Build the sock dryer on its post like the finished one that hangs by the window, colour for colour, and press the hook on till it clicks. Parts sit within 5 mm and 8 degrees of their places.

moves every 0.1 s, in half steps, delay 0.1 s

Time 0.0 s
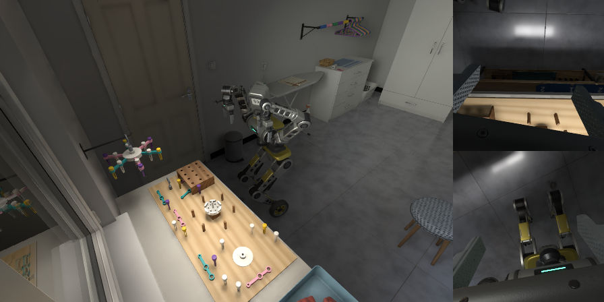C536 R491692607500600500459500591110e513664670 L547693547500600500541500409110e609673559

hold
R500498500 L500498500
R500490500e500490500 L500490500e500490500
R500480500e500478500 L500478500e500478500
R500468500e500466500 L500468500e500466500
R500460500e500460500 L500460500e500460500
R500452500e501458497 L500452500e498456501
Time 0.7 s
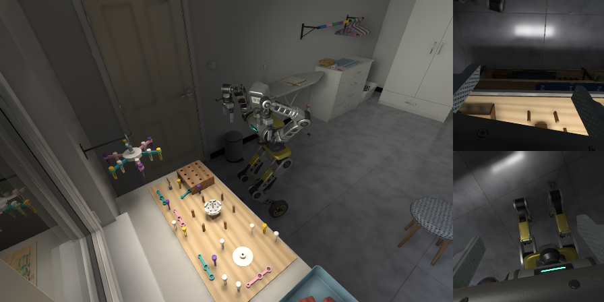C536 R491686607500600500459500591110e513658670 L547687547500600500541500409110e609666559

R500448500e499460494 L500448500e497454502
R500452500e498460497 L500454500e498456501
R500456500e499460498 L500456500e498458501
R500460500e500460500 L500460500e500460500
R500460500e500460500 L500460500e500460500
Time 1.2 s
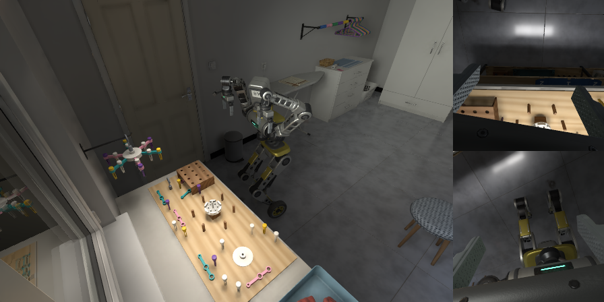C536 R491673607500600500459500591110e513647669 L547674547500600500541500409110e608654560

R500462500e500458500 L500462500e502460499
R500460500e500458500 L500458500e500458500
R500460500e500458500 L500460500e502460499
R500458500e500458500 L500460500e500460500
R500460500e500458500 L500460500e502460499
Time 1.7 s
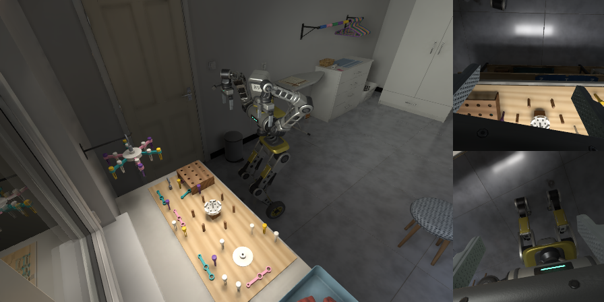C536 R491662607500600500459500591110e513636669 L547664547500600500541500409110e608644560

R500460500e500458500 L500458500e500458500
R500458500e500458500 L500458500e500458500
R500458500e500458500 L500460500e500458500
R500460500e500458500 L500460500e502460499
R500460500e500458500 L500460500e500460500
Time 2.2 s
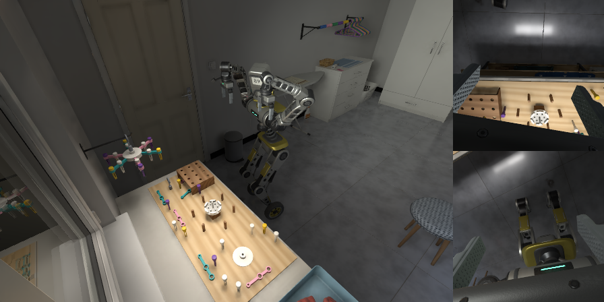C536 R491650607500600500459500591110e513625669 L547651547500600500541500409110e608632560

R500458500e500460500 L500458500e500458500
R500458500e499460498 L500458500e500458500
R499460498e500460500 L500460500e500460500
R499462498e500458500 L500462500e502460499
R500468500e501456506 L500468500e505462497
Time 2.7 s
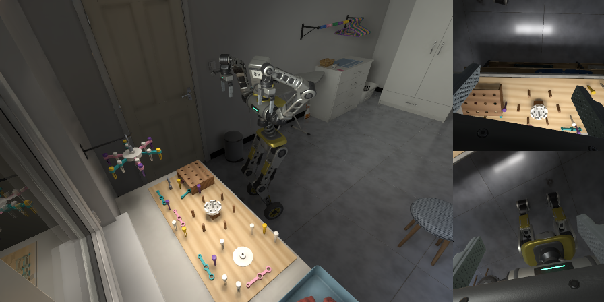C536 R491639606500600500459500591110e513614669 L547640547500600500541500409110e608621560

R501478502e501462509 L500478500e505470497
R501488502e500480504 L500490500e504484500
R500496500
L500498500
hold
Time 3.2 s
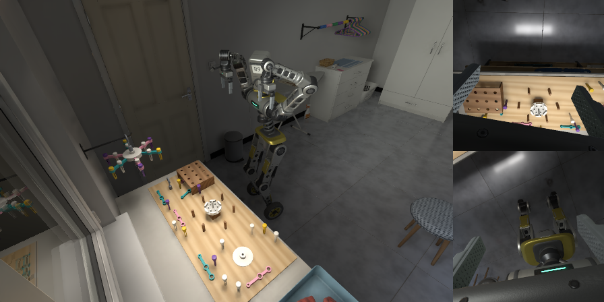C536 R491636607500600500459500591110e513609670 L547638547500600500541500409110e609617559

hold
hold
B500500502
B500500507
B500500514
B500500521
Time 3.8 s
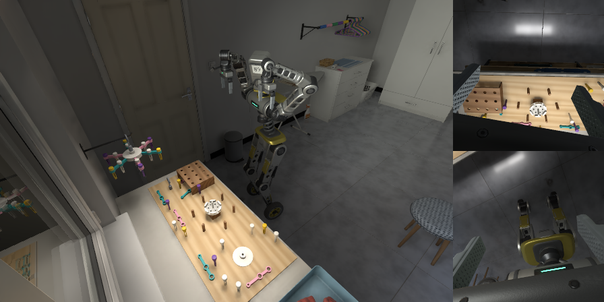C536 R492636606500600500458500591110e513609669 L548637547500600500542500409110e611617560

B500500527
B500500534
R499500498 B500500541
R501500497 L502500499 B500500547
B500500552
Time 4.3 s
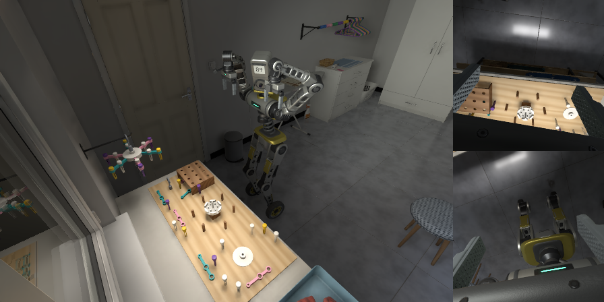C536 R498636595500600500446500584110e510609661 L563637546500600500555500416110e622617567

B500500557
B500500563
B500500568
B500500572
B500500575
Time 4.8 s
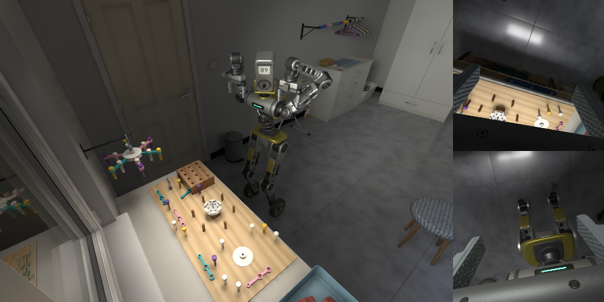C536 R511636582500600500429500571110e508609647 L584638547500600500571500430110e640617583

B500500578
L502500502 B500500580
B500500582
B500500584
B500500586
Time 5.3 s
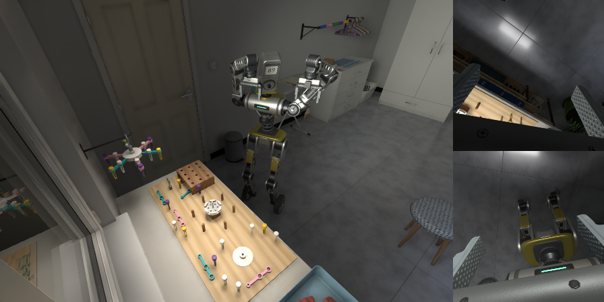C536 R532636568500600500412500547110e511609630 L613638557500600500589500454110e656617608

B500500586
B500500585
B500500584
B500500583
B500500581
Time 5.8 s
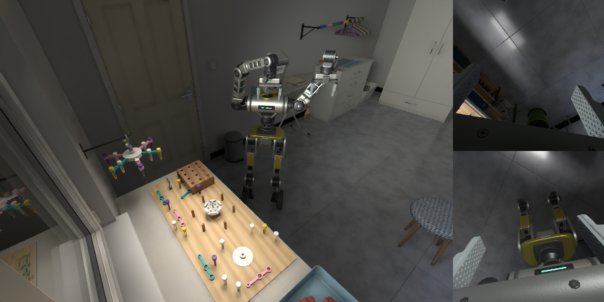C536 R561636561500600500401500513110e519609613 L641638578500600500599500487110e663617638

B500500579
B500500576
B500500572
B500500567
L498498499 B500500563
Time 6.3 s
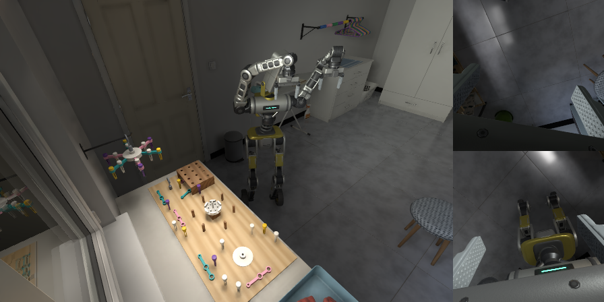C536 R583636563500600500401500488110e530609601 L656638599500600500599500512110e662617665

B500500558
B500500553
B500500547
B500500542
B500500535
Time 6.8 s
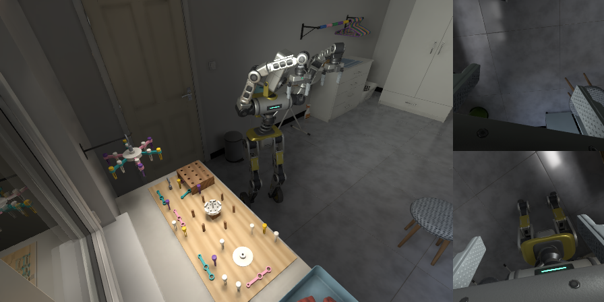C536 R600636568500600500405500468110e540609595 L663637618500600500595500532110e657617682

B500500528
L499500498 B500500522
R499500498 B500500515
R497500499 L501500497 B500500508
B501500500
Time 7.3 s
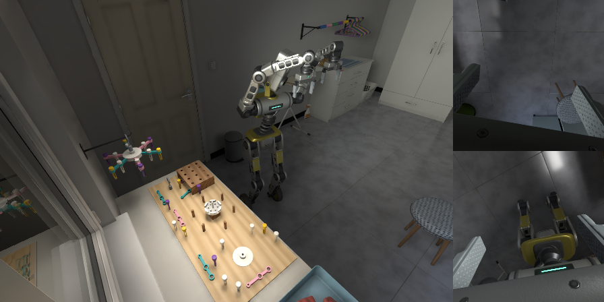C536 R606636571500600500408500460110e543609593 L665637627500600500592500540110e654617689

B506500492
B512500484
B519500476
B525499468
B531499460
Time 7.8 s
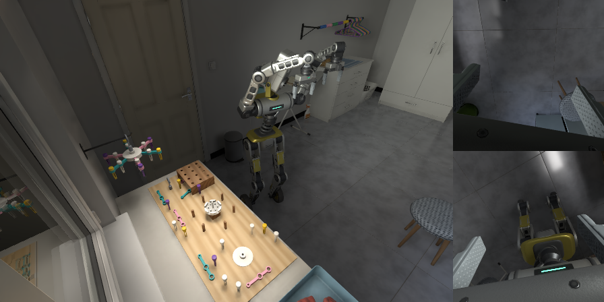C536 R604636564500600500406500465110e542609588 L667637616500600500594500535110e659617676

L498500497 B536498452
R499500496 B541498445
B546497440
B550497434
L500500497 B553497429
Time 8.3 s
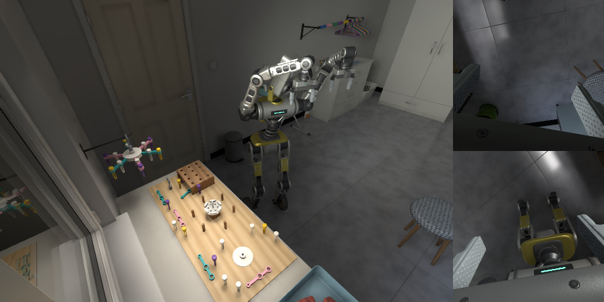C536 R594636537500600500401500484110e537609573 L665637576500600500599500516110e670617634

B556496425
L498500499 B559496422
B562495419
B563495417
R497500501 L498500499 B563495416
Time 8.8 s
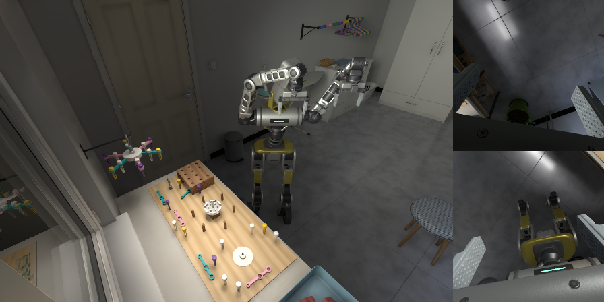C536 R569636504500600500401500513110e525609553 L649637520500600500599500487110e670617573

B563495416
B562495417
B561495419
B559496422
B556496426
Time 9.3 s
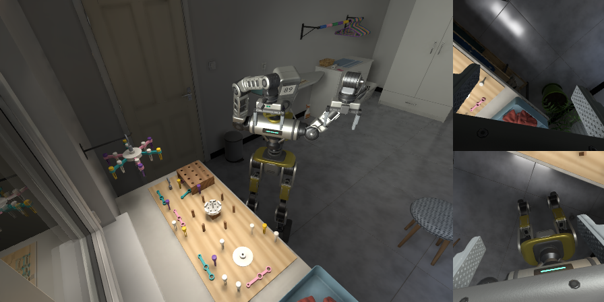C536 R530636475500600500411500545110e507609538 L611637464500600500589500455110e651617513

B553497430
R500500502 B550497434
B545498440
B540498446
B535498453
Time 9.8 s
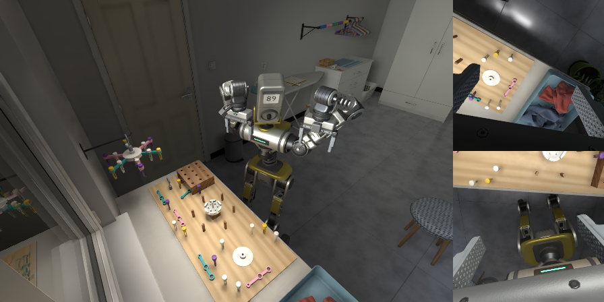C536 R498636464500600500424500565110e491609531 L574638434500600500576500435110e625617472

B530499460
L502500502 B524499468
R504500499 B518500477
B512500485
B505500493
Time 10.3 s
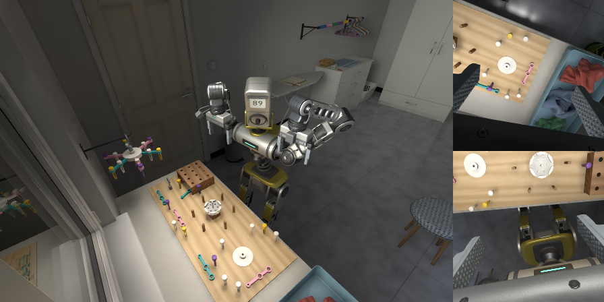C536 R483636461500600500431500573110e483609528 L555637424500600500569500427110e610617455

hold
hold
L502500502
hold
hold
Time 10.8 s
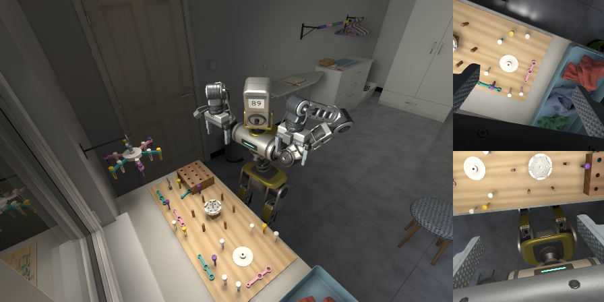C536 R483636462500600500432500573110e483609528 L555637424500600500568500427110e610617455

hold
hold
E487506
E460519
E425535
E394550
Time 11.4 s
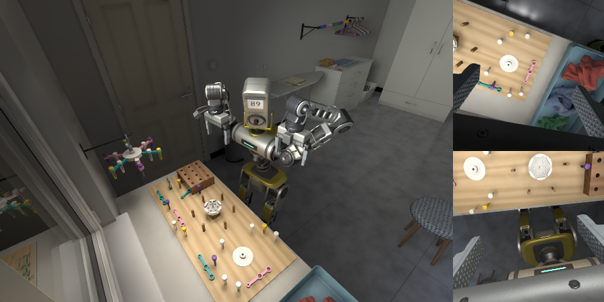C536 R482636461500600500432500573110e483609528 L554638424500600500568500427110e610617455

E375558
E374559
E389552
E420537
hold
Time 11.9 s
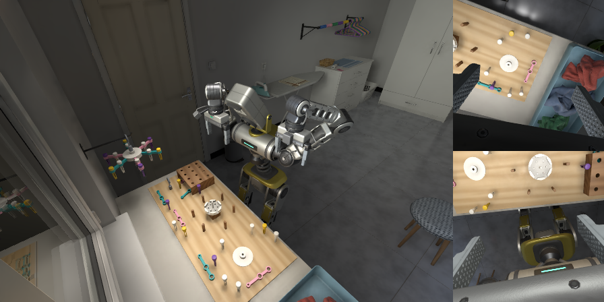C536 R482636462500600500432500573110e483609528 L554638424500600500568500427110e610617455

hold
hold
hold
hold
hold
hold
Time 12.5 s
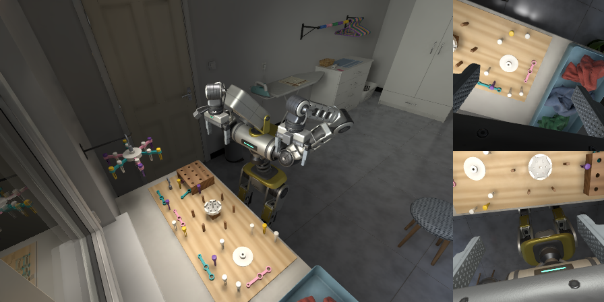C536 R482636461500600500432500573110e483609528 L554638424500600500568500427110e610617455

L501500498
L506502494501498503500
L512506484501496505500
L522510471501492510500
L532516458502488513500
L541522447502484515500e534534485
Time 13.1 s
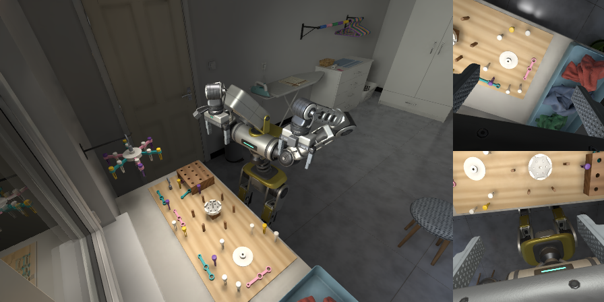C536 R482636462500600500432500573110e483609528 L559640418493600501572505431110e614622452

L547534437504482516500e539542481
L551546430506482517500e541554473
L552562424508482518500
L548578419508482518500
L539594419511482516500
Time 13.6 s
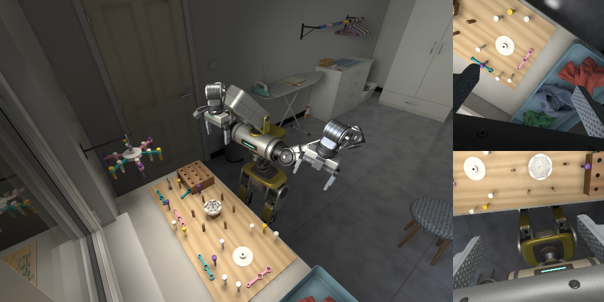C536 R482636461500600500432500573110e483609528 L572654399476597504580523445110e625637445

L526610420512486514500e524586452
L510624424513490510500e514592445
L490634431512494507500e499592439
L471640439512498503500e486592438
L451638450510504499500e472586437
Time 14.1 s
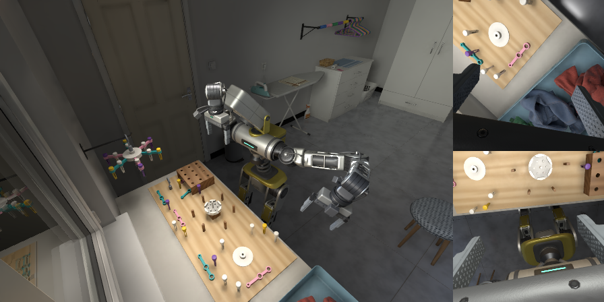C536 R483636461500600500432500573110e483609528 L571691378466593515581537455110e627661429

L431634459508510495500e459578436
L416624469504516493500e444568437
L408614478500518488500e435560441
Re499496502 L404600485494522487500e429548446
L401584490489524487500e426534452
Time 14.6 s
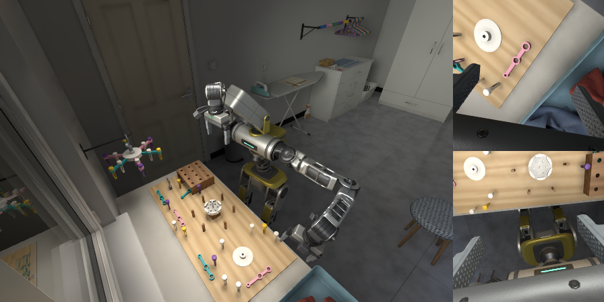C536 R482636461500600500432500573110e483608528 L551720372476595521577532444110e612679413

L404566494488526486500e425522458
L410556498486524485500e425510462
L418544498482524487500e431504471
L429532498481522489500e437500477
L440524499483520490500e441498481
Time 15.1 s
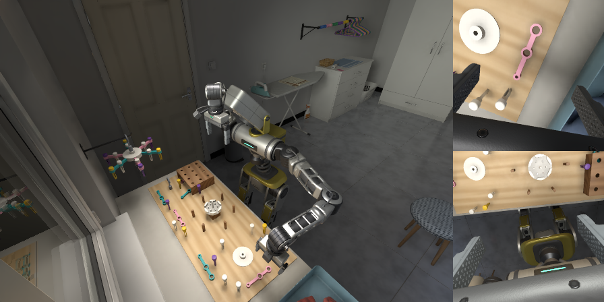C536 R482636461500600500432500573110e483609528 L527734370493599511565513425110e592682404

Re500500500 L450516498485518491500e452494488
L460510497486514492500e459494490
L472506497490510494500e474492494
L482502499495506497500e483494497
hold
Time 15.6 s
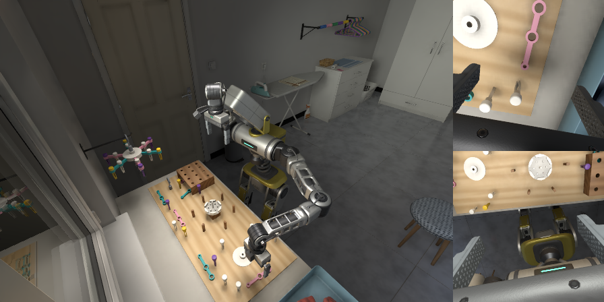C536 R482636462500600500432500573110e483609528 L517736370500600501556500417110e582681401

L500500500498502499500
hold
L500500500
R500500500500500500460 L500500500502500501460
R496508502500504500460 L500506500501500503460
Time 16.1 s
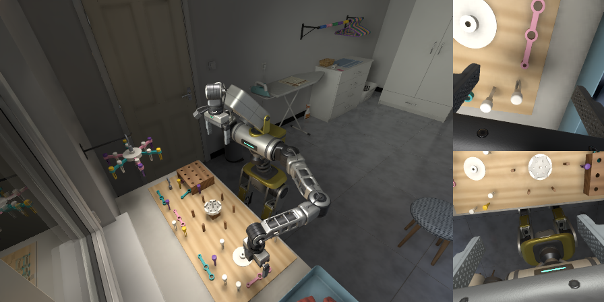C536 R482636462500600500432500573101e483609528 L517736370500600500555500416104e582681401

R488518505501510503460e481498512 L500516500500500500460
R473544514501526503460e459498529 L500538500500498500460
R460574525501542505467e441500544 L499562502500498500464
R448596537500556507500e429504553 L499588502
R446606545499566509500e423512555 L500604500
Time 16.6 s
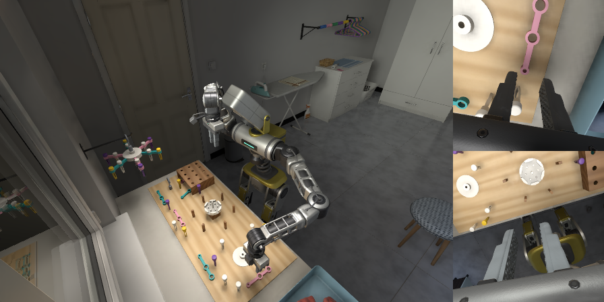C536 R474651467496600501456497590028e471609537 L517749370500600500556500417028e581685401

R444610551497574510500e421522551 L500602500
R445610553494580510500e422530549 L500586500
R444608555492584509500e422536545 L500560500
R441608556493586508500e422546542 L500536500499500502500
R439608552491586507500e426550538 L500516500
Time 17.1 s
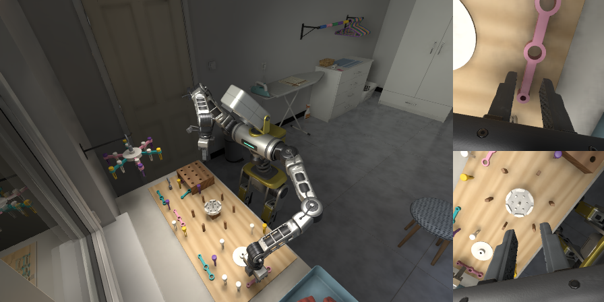C536 R457683482488599502536503593028e450617550 L517770370500600500556500417028e578692402

R438608549488586505500e435554538
R437606544489582503500e442554535
R433608539488578500500e437572532
R431610531488574500500e431590531
R431610526489570498500e436600529
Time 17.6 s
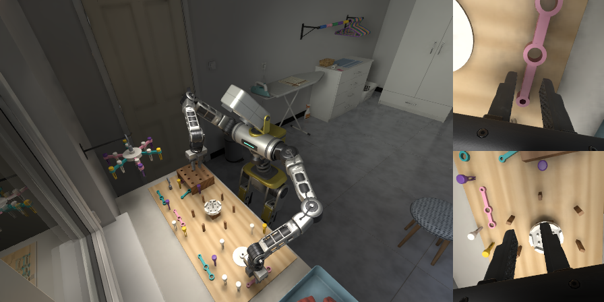C536 R439713492488599500588511546028e432636559 L517770370499600500556500417028e578692402

R432610525492566498500e446606528
R433612523492562498500e460596528 L500500500
R436614522493560496500e472586523
R437614523494560494500e480584523
R443616526494562494500e486578520
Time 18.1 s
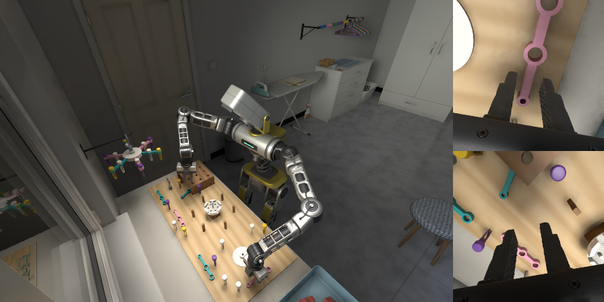C536 R424740498492600500600508495028e422661566 L517770370499600500556500417028e578692402

R449618530495562492500
R463610539498562492500e495564516
R480598546498562492500e499560525
R493570540499546495500
R502542524500524496500
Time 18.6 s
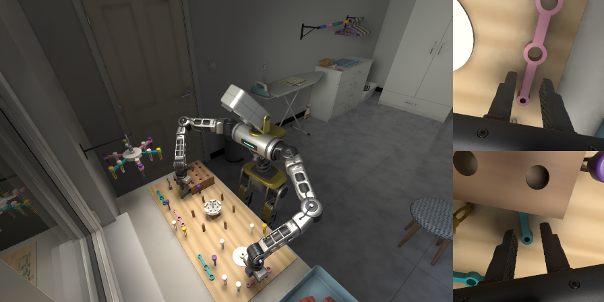C536 R415768508499600500583500444028e421677571 L517770370499600500556500417028e578692402

R502518508501510498500
R502506501
hold
hold
L502512501
L503522499
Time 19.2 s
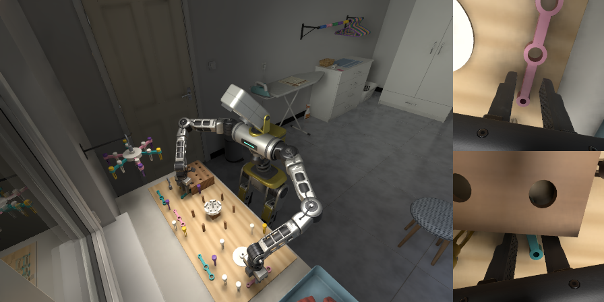C536 R416770509500600500580500440028e421678571 L517771370499600500556500417028e578692402

L503524499
L500518500
L502514501
L500508500500498500479
L500504500
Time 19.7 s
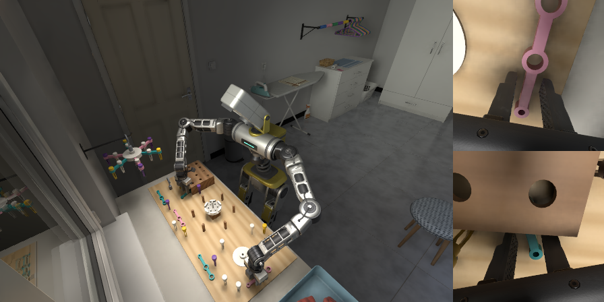C536 R416770509500600500580500440028e421678571 L518775370499600500556500417011e577694402

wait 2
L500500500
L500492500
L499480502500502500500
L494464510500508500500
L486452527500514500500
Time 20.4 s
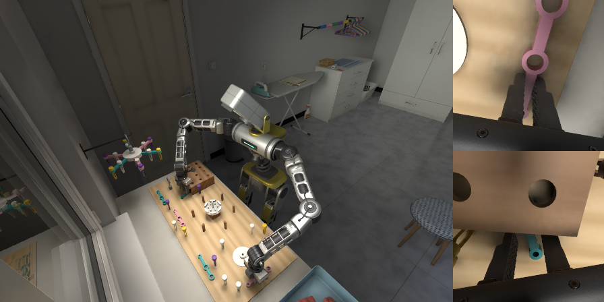C536 R416770509500600500580500440028e421678571 L518773370499600500555500417011e578693402

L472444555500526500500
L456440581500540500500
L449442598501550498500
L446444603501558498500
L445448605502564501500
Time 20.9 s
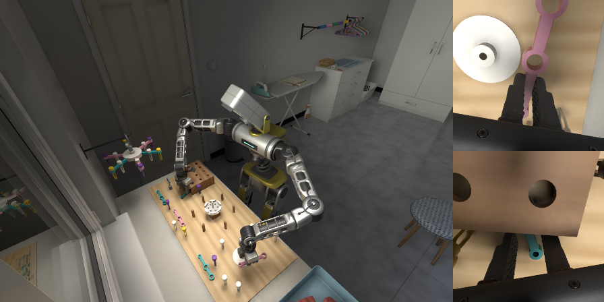C536 R416770509500600500580500440028e421678571 L508758389500600500525500403011e577689401

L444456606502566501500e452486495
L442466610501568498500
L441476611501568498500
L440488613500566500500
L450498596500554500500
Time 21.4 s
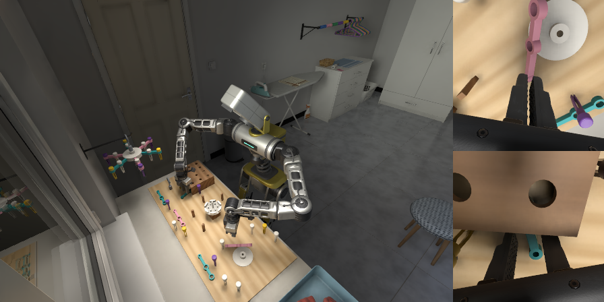C536 R416770509500600500580500440028e421678571 L492748418500600500463500407005e559687401

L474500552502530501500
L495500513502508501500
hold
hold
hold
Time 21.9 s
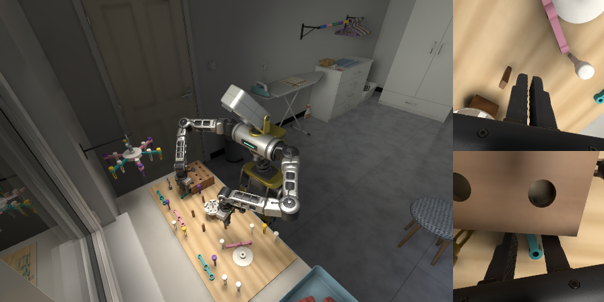C536 R416770509500600500580500440028e421678571 L487748428500600500446500416005e554688402

L508504491500494500525
L519510479500484500500
L541524459500462500500
L557542443500440500500
L558562441500424500500
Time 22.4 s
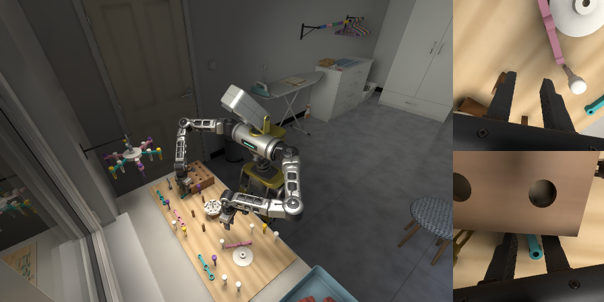C536 R416770509500600500580500440028e421678571 L495753420500600501470500405030e564690401

L545572452498420499500
L526562471498444499500
L511540490500474500500
L504518498
L500506500
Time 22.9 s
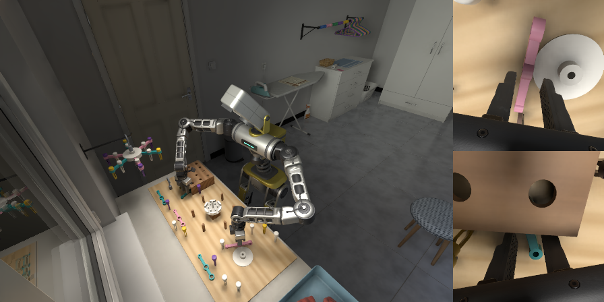C536 R416770509500600500580500440028e421678571 L502766413500600500512500401030e571695402

hold
hold
L499512502
L498524503
L498526503
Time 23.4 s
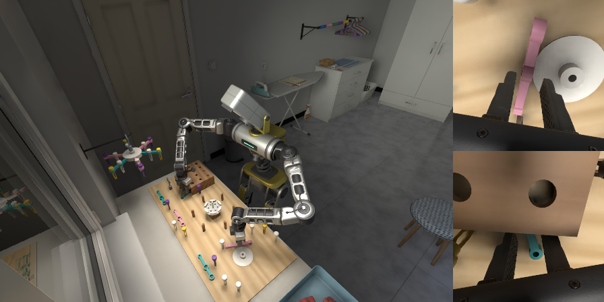C536 R416770509500600500580500440028e421678571 L502768414500600500511500401030e571696403

L497520501e493502500
L500514500
L500508500500500500478
hold
hold
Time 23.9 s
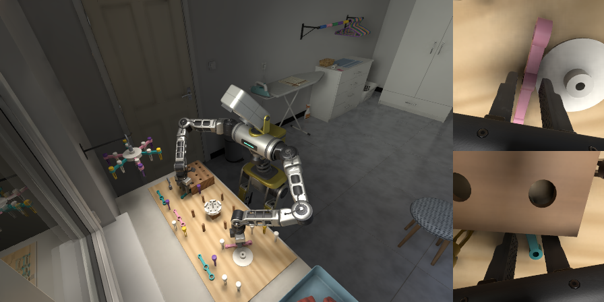C536 R416770509500600500580500440028e421678571 L501772414500600500511500401013e570697403

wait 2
L500496504
L500490512507502500500
L493488528536508503500
L483488541564512506500
L476494544577516508500
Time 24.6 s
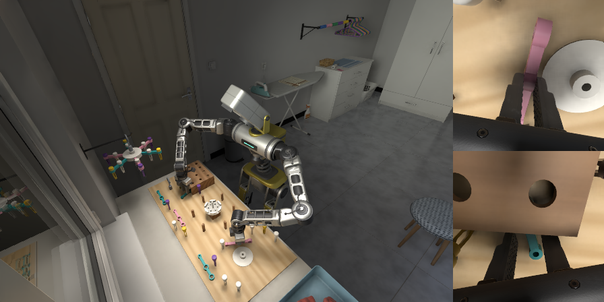C536 R416770509500600500580500440028e421678571 L500770419499597524506524403013e570698403

L477500542577516508500
L484506530561512506500
L492506514544508505500
L497504505521504503500
hold
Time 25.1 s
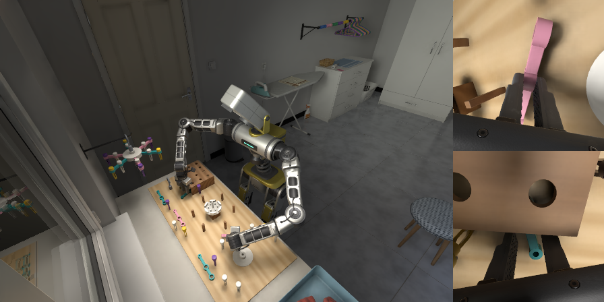C536 R416770509500600500580500440028e421678571 L496771425499575567495567425013e563707406

L500500500
hold
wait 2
L500502500
L500506500
L500506500
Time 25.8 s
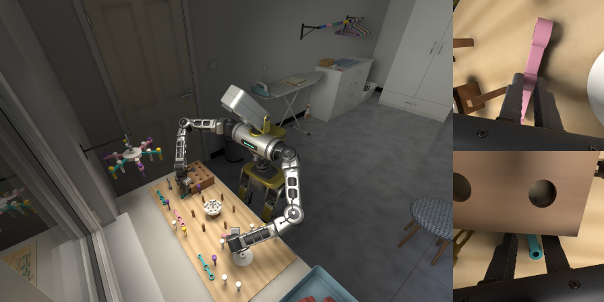C536 R416770509500600500580500440028e421678571 L496771426499574567495567426013e562707406

L500504500500500500510
L500502500500500500507
hold
hold
hold
